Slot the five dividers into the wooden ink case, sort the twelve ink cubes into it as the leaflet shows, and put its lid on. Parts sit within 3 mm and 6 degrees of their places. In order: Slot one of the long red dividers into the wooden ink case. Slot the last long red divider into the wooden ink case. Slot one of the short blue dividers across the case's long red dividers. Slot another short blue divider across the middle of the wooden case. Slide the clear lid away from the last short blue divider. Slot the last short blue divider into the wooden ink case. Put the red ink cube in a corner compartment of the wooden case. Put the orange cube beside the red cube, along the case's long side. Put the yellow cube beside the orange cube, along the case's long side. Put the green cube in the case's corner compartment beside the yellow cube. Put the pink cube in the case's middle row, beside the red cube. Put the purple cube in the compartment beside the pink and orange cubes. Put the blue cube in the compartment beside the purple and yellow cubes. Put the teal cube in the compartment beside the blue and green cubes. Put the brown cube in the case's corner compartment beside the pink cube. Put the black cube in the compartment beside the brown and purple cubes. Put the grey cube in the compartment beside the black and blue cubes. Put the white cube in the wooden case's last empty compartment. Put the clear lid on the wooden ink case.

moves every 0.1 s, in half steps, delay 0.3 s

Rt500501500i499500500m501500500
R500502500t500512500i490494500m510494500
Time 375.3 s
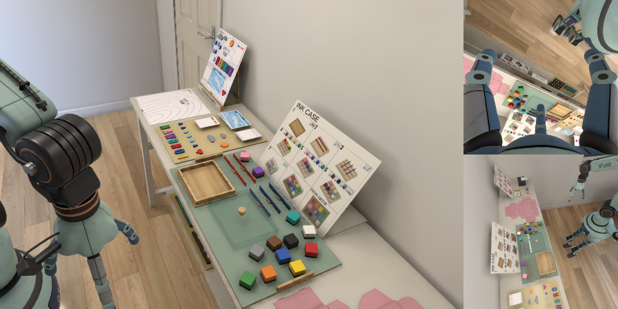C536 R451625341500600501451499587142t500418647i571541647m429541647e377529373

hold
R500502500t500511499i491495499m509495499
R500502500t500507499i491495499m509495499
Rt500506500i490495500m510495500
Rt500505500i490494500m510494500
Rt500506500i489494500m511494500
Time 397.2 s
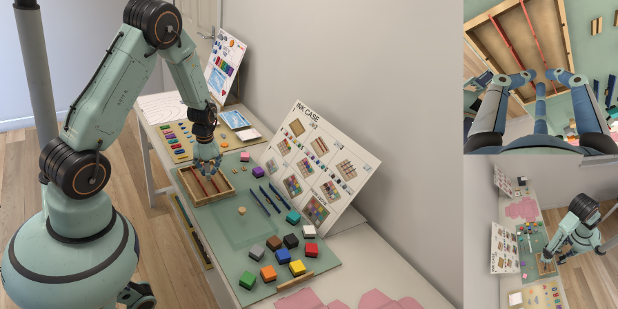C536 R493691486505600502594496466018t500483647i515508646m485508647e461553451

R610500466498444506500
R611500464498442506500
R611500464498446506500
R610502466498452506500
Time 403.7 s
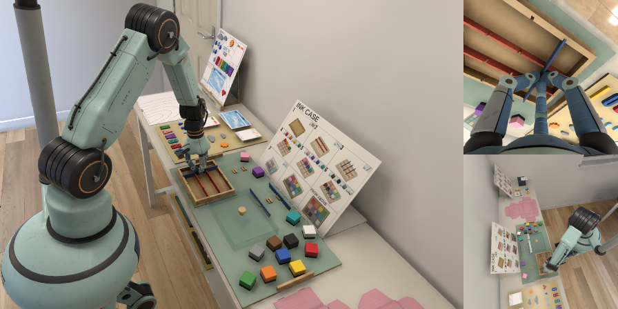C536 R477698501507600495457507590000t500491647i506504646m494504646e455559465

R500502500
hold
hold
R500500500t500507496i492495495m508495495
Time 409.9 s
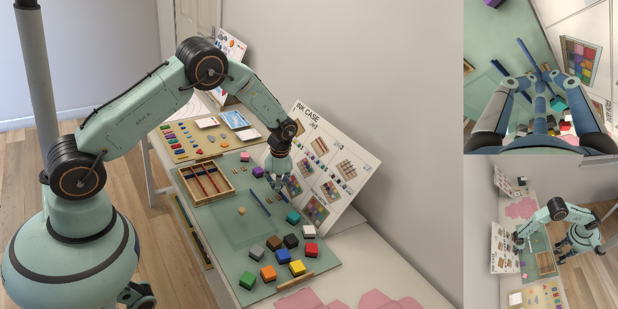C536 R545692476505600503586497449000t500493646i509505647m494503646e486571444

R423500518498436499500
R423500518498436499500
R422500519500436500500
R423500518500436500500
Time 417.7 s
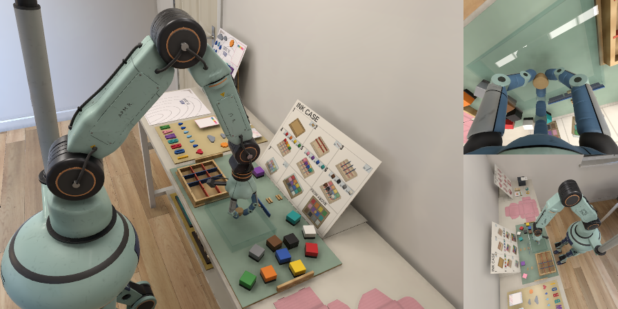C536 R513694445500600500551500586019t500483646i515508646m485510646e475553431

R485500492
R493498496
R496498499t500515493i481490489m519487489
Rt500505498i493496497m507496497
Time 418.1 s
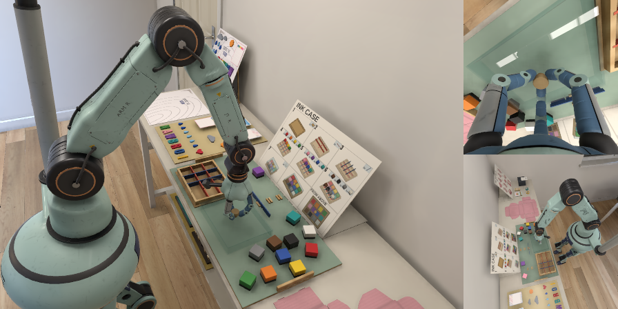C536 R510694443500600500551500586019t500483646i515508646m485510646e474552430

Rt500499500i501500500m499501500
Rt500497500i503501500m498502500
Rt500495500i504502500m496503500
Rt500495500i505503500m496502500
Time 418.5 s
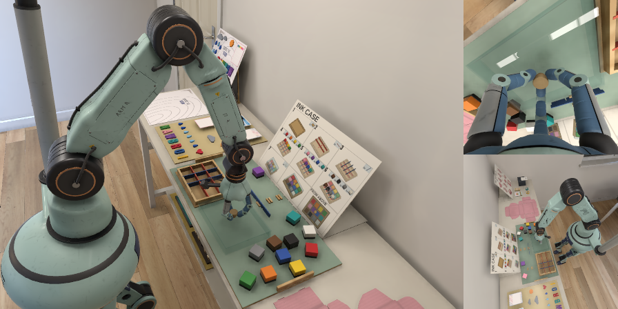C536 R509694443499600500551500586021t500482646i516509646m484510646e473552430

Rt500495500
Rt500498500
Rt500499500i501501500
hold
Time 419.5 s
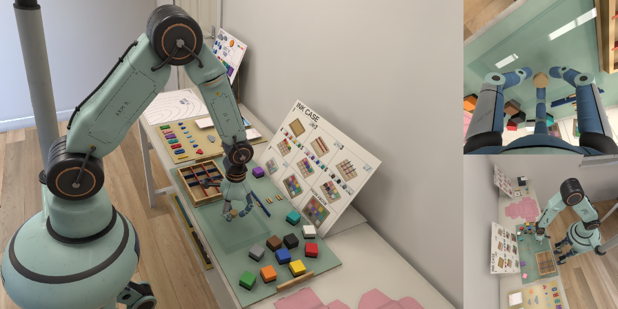C536 R509693443499600500551500586034t500475646i522512646m479513647e473551430

R500482500
R500488500
R500496500
hold
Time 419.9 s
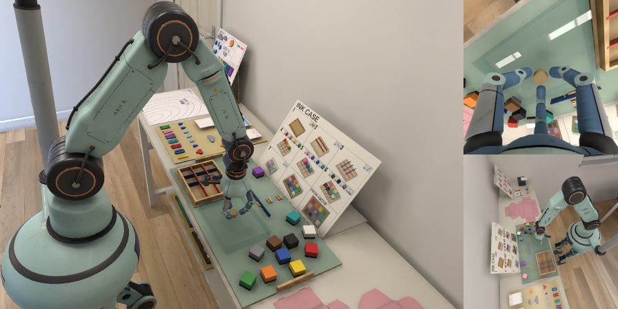C536 R509689443500600500551500586034t500475646i522512646m479513647e471549429

hold
R512484511499508502500t500505500i496498500m504497500
R529468528499518502500
R555474556499534502500m504497500
R578492578497548503500t500504500i496498500m504498500
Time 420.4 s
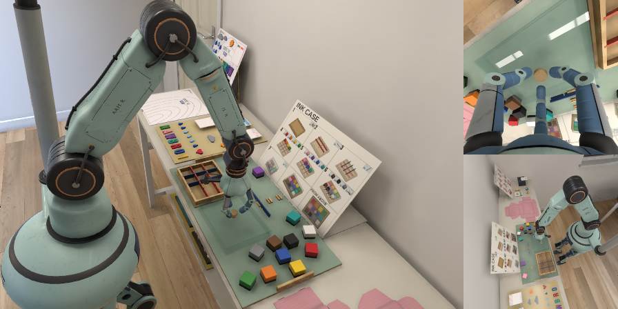C536 R510689443499600500552500585034t500475646i522512646m479513647e470549429

R585518585496554505500t500502499i497498499m503498499
R579536580497554503500t500508497i490494495m510494495
R553548555499542502500t500502500i497498499m503498499
R527550529500528500500t500506498i493496497m508495496
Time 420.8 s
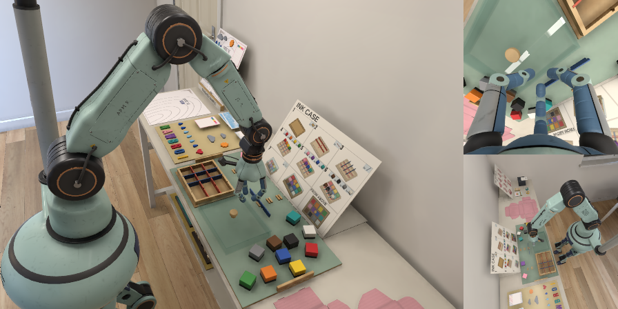C536 R523685456497600499574503567023t500481646i517510646m484510647e473552433

R509534511500514500500t500496502i505503503m496502503
Rt500497501i503502502
Rt500496502
Rm497502501
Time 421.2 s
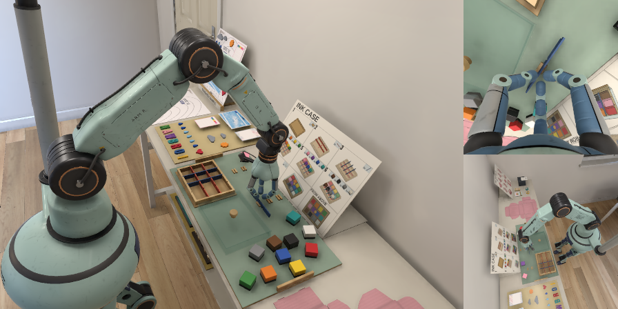C536 R533695466494600498589506545009t500486645i511506644m490506644e483566441

R500502500
R500510500
R500518500
R500520500500500497500
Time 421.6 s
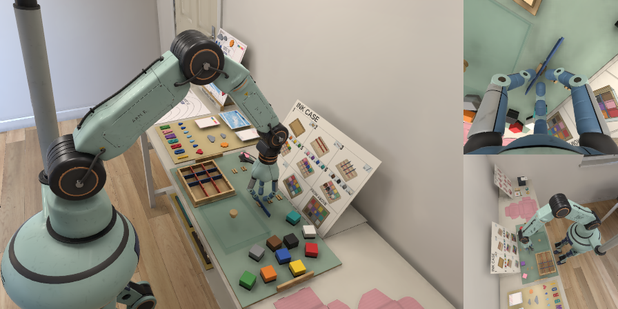C536 R533695466495600498590506544018t500482647i515508646m485508647e484567441

R500520500t500505500i497498501m504497500
R500516500
Rt500505500i496498500m505497500
R500502500t500505500i495497500m505497500
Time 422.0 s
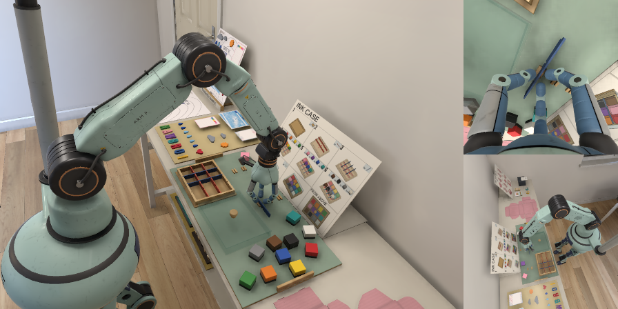C536 R532699466496600498590505544018t500483647i514508646m485509647e485569442

Rt500505500i495497500m505498500
Rt500505500i495497500m505497500
Rt500500499i495497499m500500499
Rt500504498i496497498m504497498
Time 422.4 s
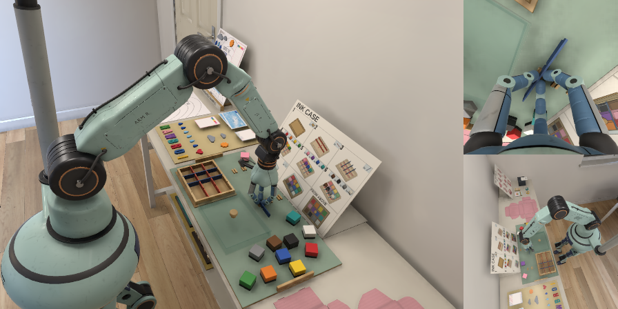C536 R533700466496600498590505544006t500489647i510506647m490506647e485570442

Rt500509495i491494494m510494494
R500494500t500514493i486491490m516490490
R500482500t500515492i484490488m516490489
R493466502500496500500i485490489
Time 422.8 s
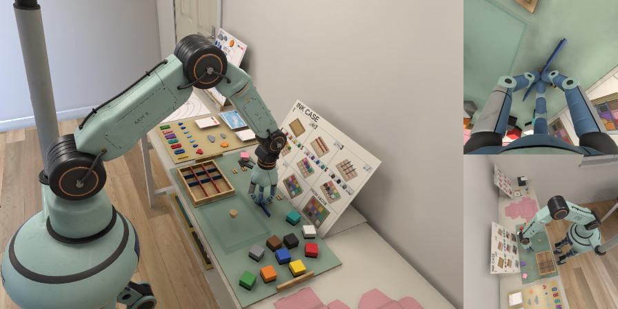C536 R533701466496600498590505544002t500490647i507505647m493505647e485570443

R485458505500492500500
R471462509500480500500
R457472513500468500500
R449480516500454500500
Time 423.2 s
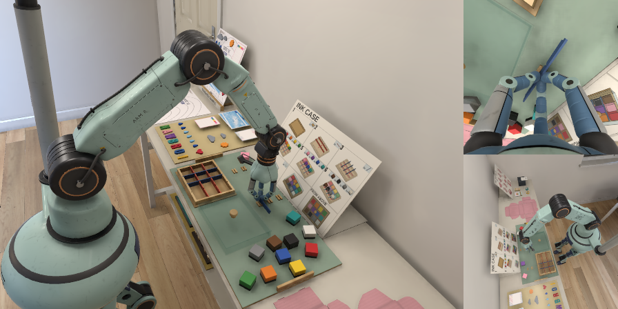C536 R531694467496600498588504547000t500491647i506504646m494505646e482565442

R447488518500444500500
R447494518498438499500
R446498516498434499500
R445500518500434500500
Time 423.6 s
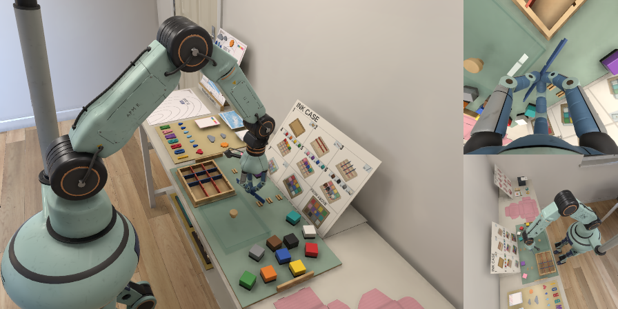C536 R522690470497600497573504568000t500491647i506504646m494505646e477560442

R445502518500434500500
R445500518498434499500
R446500516498436499500
R446500516498438499500
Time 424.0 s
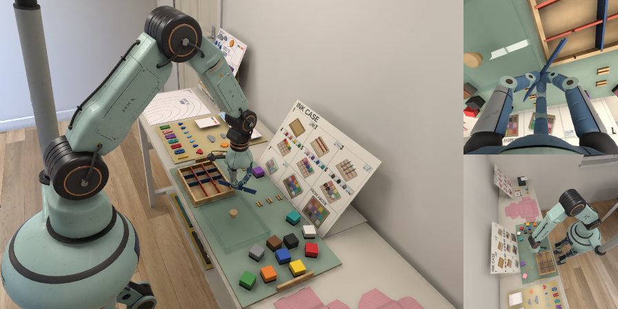C536 R509689474501600496526504597000t500491647i506504646m494505646e469555445

R445500518498438499500
R445502518498446499500
R449506516500458500500
R458516511500472500500
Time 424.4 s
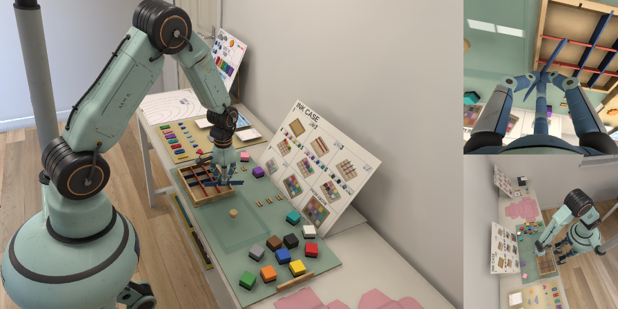C536 R497689478504600496478505597000t500491647i506504646m494505646e463552447

R471526509500486500500
R485520505500494500500
hold
hold
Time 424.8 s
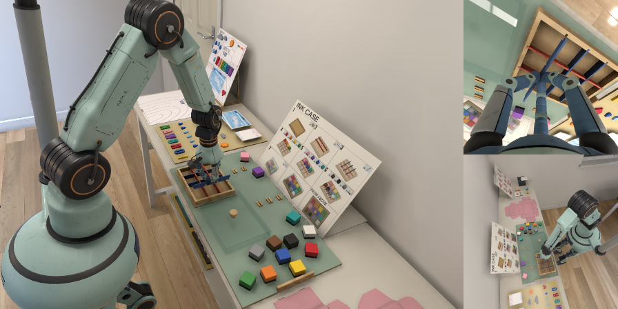C536 R488692481506600497457505590000t500491647i506504646m494505646e460552451

hold
R502502501501502498500
R502506501500502497500
R500510500500502497500
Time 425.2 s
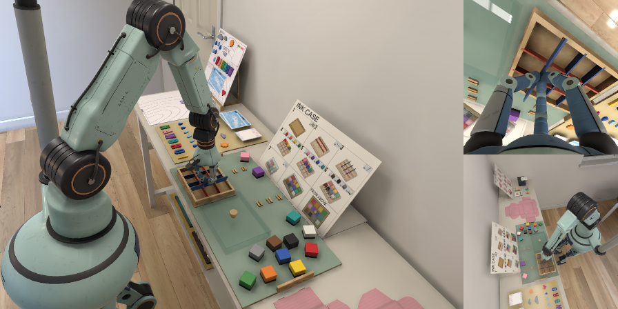C536 R488693481506600497456505589000t500491647i506504646m494505646e460552451

R498510499
R498508496
R500506497
R501506498499500502500i486490490m514489490
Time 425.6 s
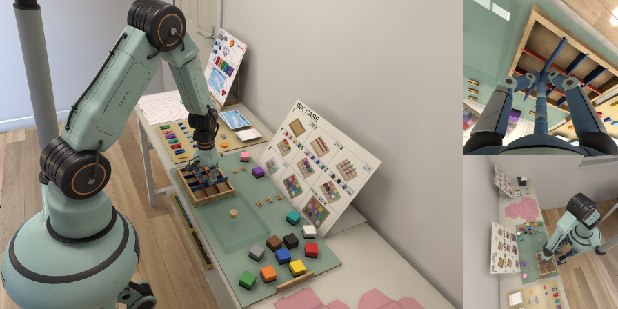C536 R488695481507600497457506590000t500491647i506504646m494505646e460553452

R503506500
R502504501i485490490m515490490
R499504504
R498504506
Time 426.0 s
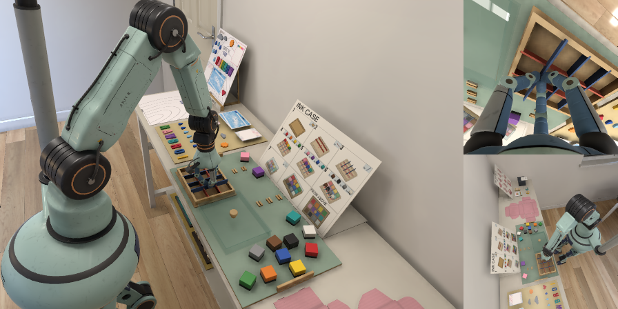C536 R488696480507600496457506590000t500491647i506504646m494504646e461554453

R497506503
R498506499
R500506494
R501506496499500502500
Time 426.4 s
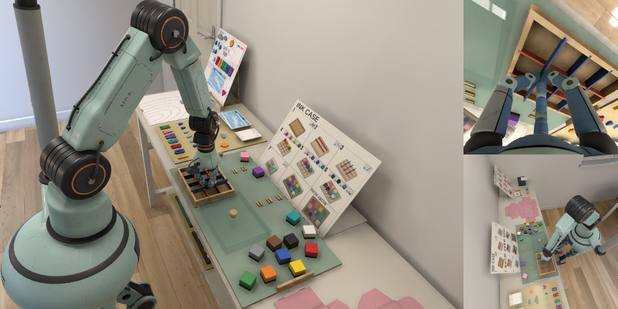C536 R488697481507600497457506590000t500491647i506504646m495505646e462555454

R501508498497500503500
R503508503498500506500
hold
R500502500
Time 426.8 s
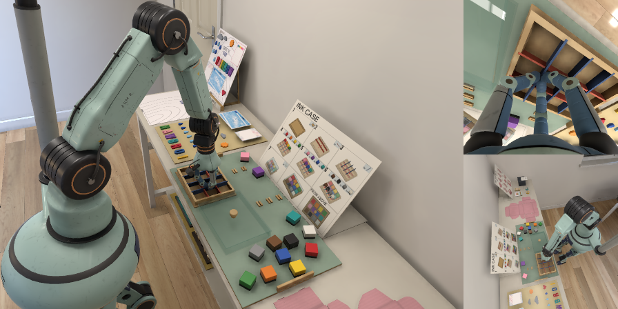C536 R488699481506600496457506590000t500491647i506505646m494505646e463556454

R500502500
hold
Rt500510495i489493493m510493493
R500500500t500503499i497498498m503498498
Rt500499500i501501500m499501500
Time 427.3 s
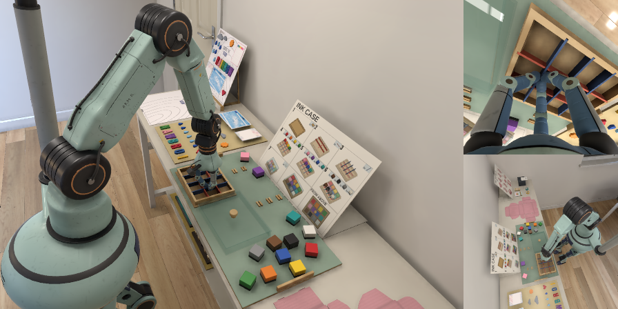C536 R488699481504600495457506590000t500491647i506505646m494505646e463557455

R500498500t500497500i503502500m497502500
R500496500t500495500i505502500m495502500
R500492500t500490499i509504500m491504500
R503486497t500493499i506503500m493503500
R512472489t500485499i515508500m485508500
R528462477t500485500i515508500m484508500
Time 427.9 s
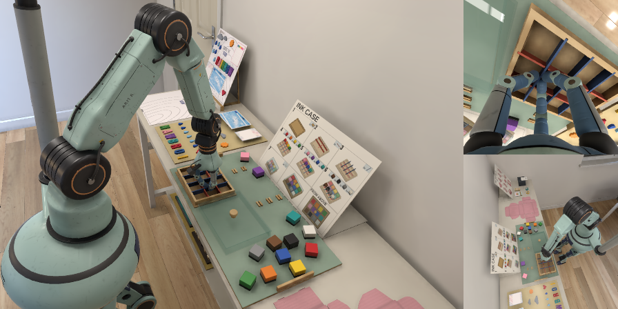C536 R488699481504600495457506590007t500487647i509506646m492507646e463556455

R558468452500498500500i513507500
R586478432500494500500
R598490421500492503500
R598498421500492503500
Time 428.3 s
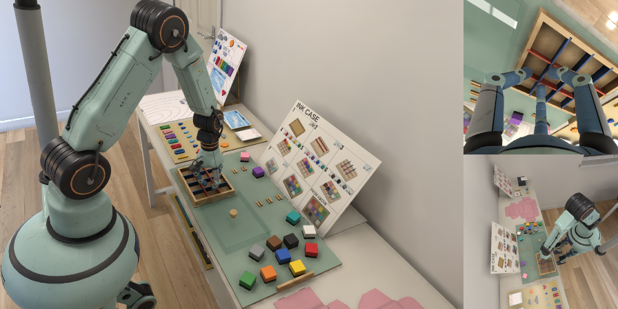C536 R492692477504600495456506590041t500470646i524514646m476514646e463552448

R599500420502492501500
R599500420500492500500
R599500420500490500500
R598500421500490500500
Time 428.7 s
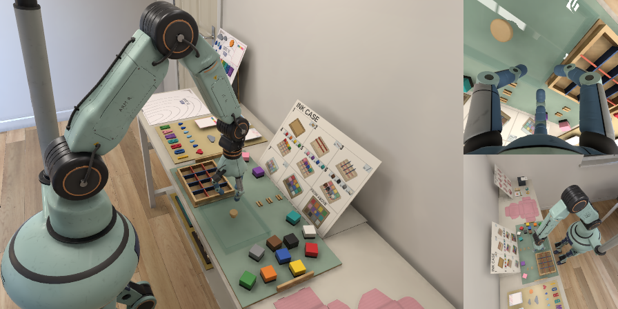C536 R510690463502600497452504588051t500466646i529517646m471517646e470553440

R598498421500490500500
R597500420500492500500
R599500420502492501500
R598500421502492501500
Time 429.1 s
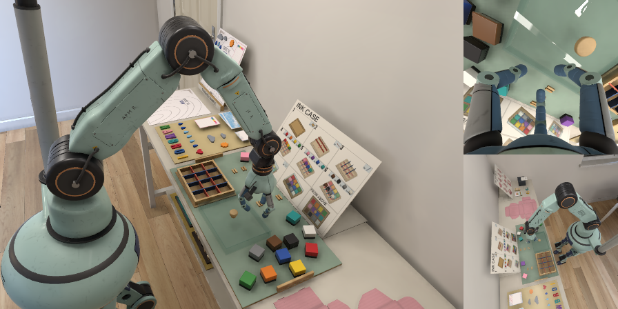C536 R534690443501600498445502584051t500466646i529517646m471517646e483560428

R599500420500492500500
R593504424501494498500
R567516444
R542526467498498499500
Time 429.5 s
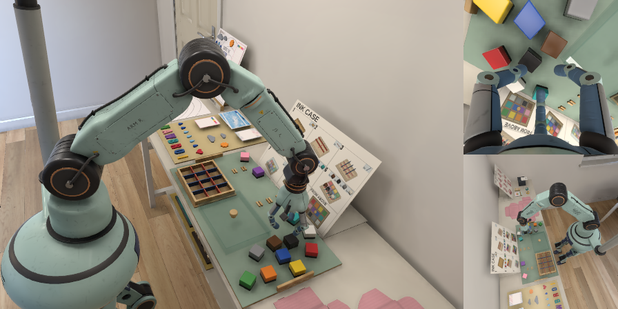C536 R556690426499600500440500580051t500466646i529517646m471517646e493570418

R519518487
hold
hold
hold
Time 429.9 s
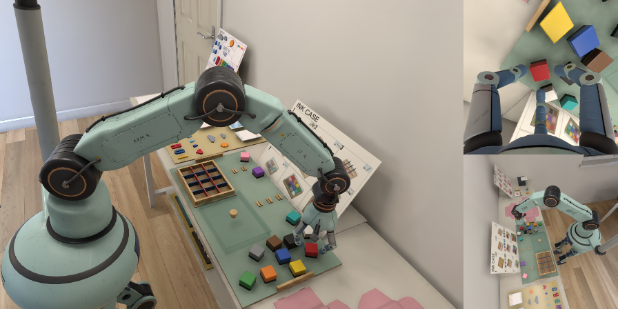C536 R569694415499600500438499578051t500466646i529517646m471517646e499579414

R499508502
R499514502
R500518500
R500516500t500505500i496497500m504498500
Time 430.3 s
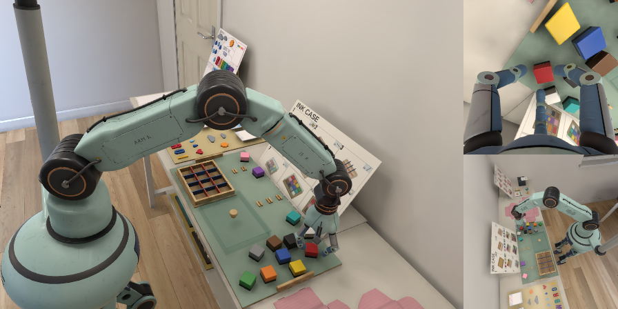C536 R569694415500600500438500579051t500466646i529517646m471517646e499579414

R500512500
R500506500
Rt500504500i496498500m504498500
Rt500504500i496498500m504498500
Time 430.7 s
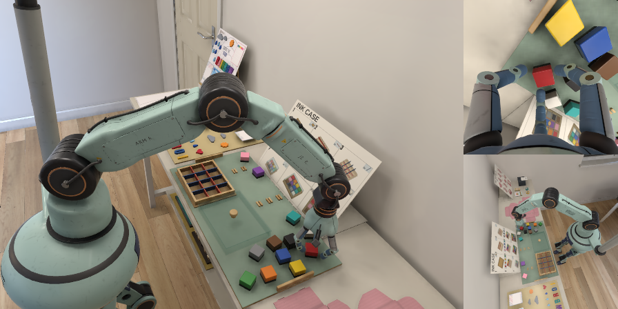C536 R569698415500600500438500579047t500468646i527516646m472516646e500581414

Rt500504500i496498500
Rt500501499i498499499m502499499
R500494500t500504498i494496497m506496497
R497482503t500507497i490494495m510494496
R489456512t500509497i489494495m511494496
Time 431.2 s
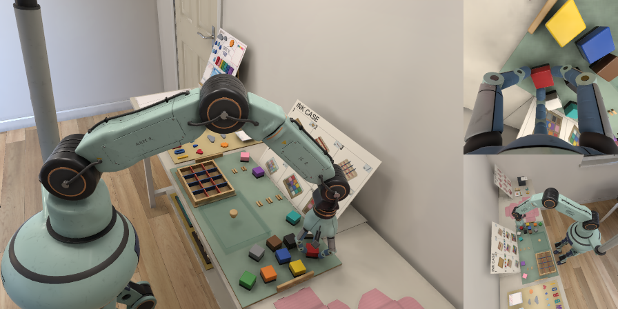C536 R569698415500600500438500579040t500473647i524514647m475514647e500581414

R475440526502498501500
R454446553502496501500
R434468578500494500500
R424484590500490500500
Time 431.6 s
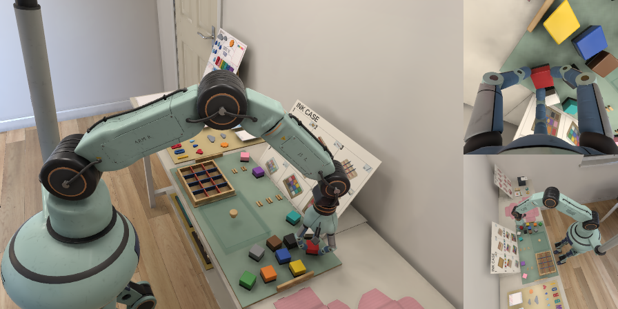C536 R568694416500600500438500579038t500473646i523513646m476514646e498578414

R420496592500484500500
R420500592502482501500
R420500592502482501500
R421500593502480501500
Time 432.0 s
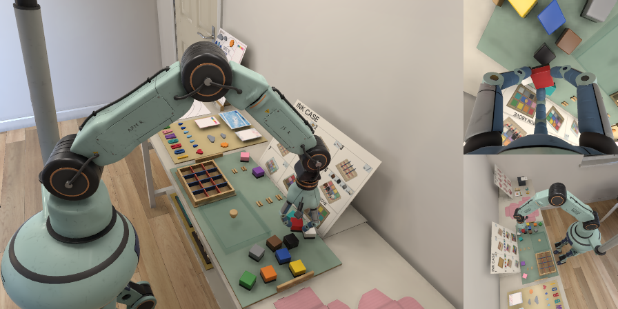C536 R553685433500600500433500574037t500474646i523513646m477514646e487563424

R421500593500480503500
R420500592499480502500
R421500593500480500500m509493496
R421500593502482501500
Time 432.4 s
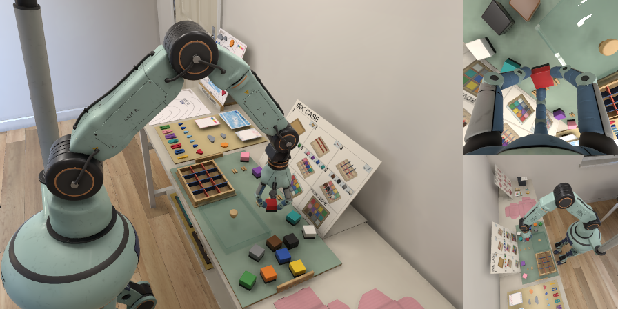C536 R535685454500600500423500564037t500474646i523513646m477514646e479558434

R423500592502482501500
R420500592502480501500
R420500592502480501500i491494497
R421500590502482501500
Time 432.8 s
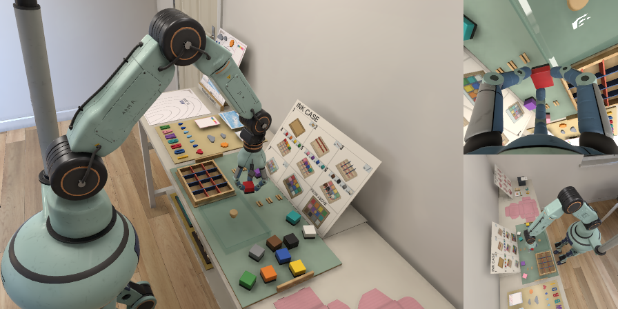C536 R520685471500600499416500554037t500473646i523513646m476513646e472556441

R421502590502482501500
R421504593502486501500
R427510587502490501500
R446524562502494501500
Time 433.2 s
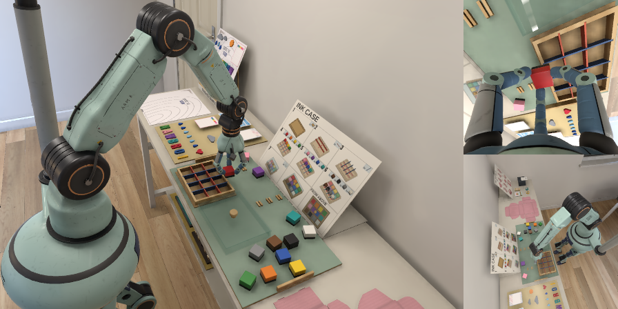C536 R501685494500600500408500539037t500473646i523513646m476513646e462555453

R470534535502496501500
R490524515
R496508505
hold
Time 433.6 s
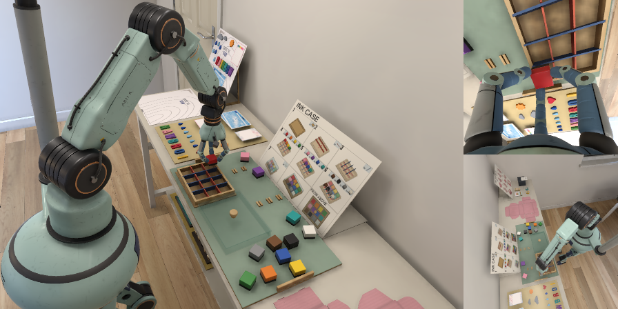C536 R488688509500600499406500533037t500473646i523513646m476513646e458558461

hold
R501510498
R501518498
R501520498
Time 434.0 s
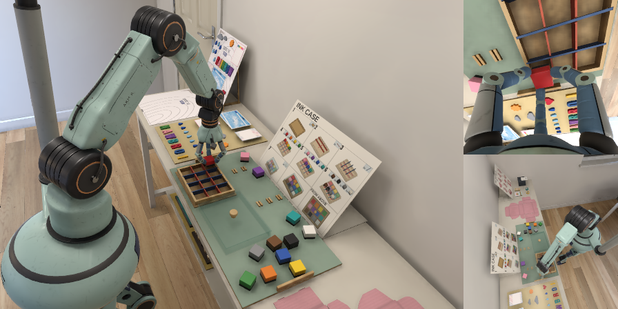C536 R486691511500600500405500532037t500473646i523513646m476513646e459560463

R500516500
R500514500
R500510500t500506498i493495497m507495497
Rt500502499i498498499m503498499
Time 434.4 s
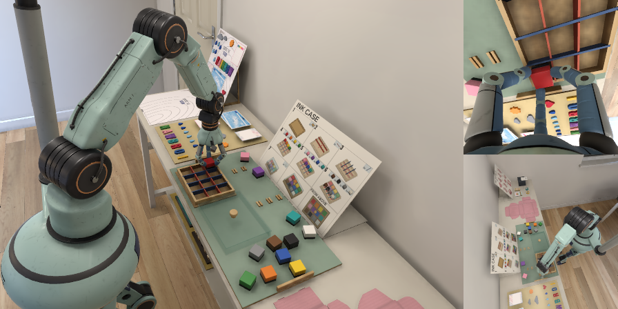C536 R486694511499600500405499532037t500473646i523513646m476513646e459562464

R500502500t500499500i501501500m499501500
Rt500497500i503502500m497502500
Rt500497500
hold
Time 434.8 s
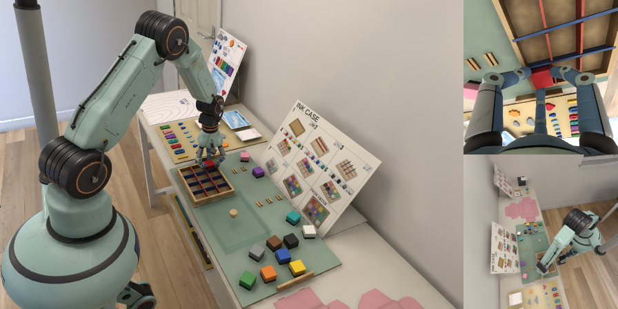C536 R486696511500600500405499532039t500473646i523513646m476514646e460563465

Ri502501500
R500498500t500499500
R500494500
R500492500
R500488497t500498500i502501500m498501500
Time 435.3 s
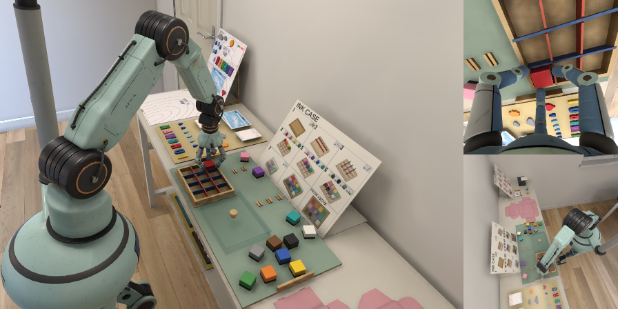C536 R486696511500600500405500532045t500469646i526515646m473515646e460563465

R505474488500502500500
R511460472
R524464439500506500500
R539474409500510500500t500499500
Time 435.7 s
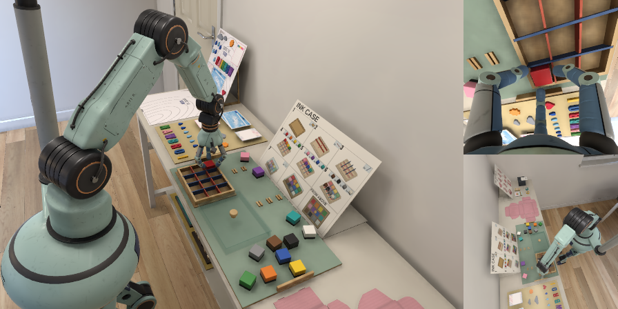C536 R486695510500600500405500532047t500468646i527516646m473516646e460562464

R547486395499512502500
R548496388499514502500
R548500388498518499500
R548500388498520499500
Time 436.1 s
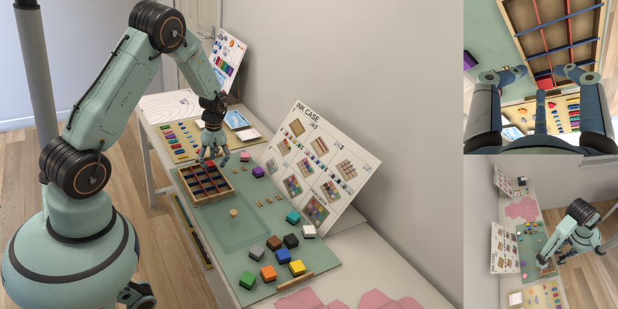C536 R491687498500600501407499537050t500467646i529516646m471516646e460555455

R548500388498520499500
R546502389497520500500
R548500388497520500500
R551500387498520499500
